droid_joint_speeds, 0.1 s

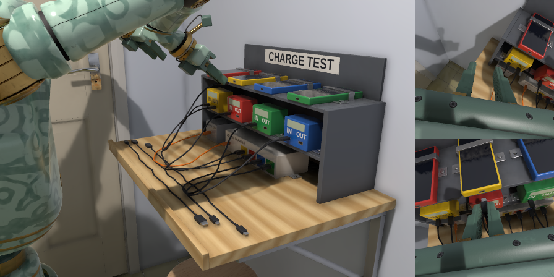R joints 124 8 -109 101 -147 89 76, 581 17 218, 76 -1 -64, -1 -100 0, 11. L joints 118 49 -88 137 109 -133 -30, 483 225 269, 72 26 -64, 34 -94 0, 30. Torso joints 276. Base. Camera 101 -855 372, 43 85 -30, 89 -45 -1

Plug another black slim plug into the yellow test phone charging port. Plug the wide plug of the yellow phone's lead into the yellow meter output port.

[-0.03, -0.03, -0.02, -0.13, -0.02, -0.06, -0.05, 1.00, 0.00, 0.00, 0.00, 0.00, 0.00, 0.00, 0.00, 0.73, 0.000, 0.000, 0.000, 0.00]
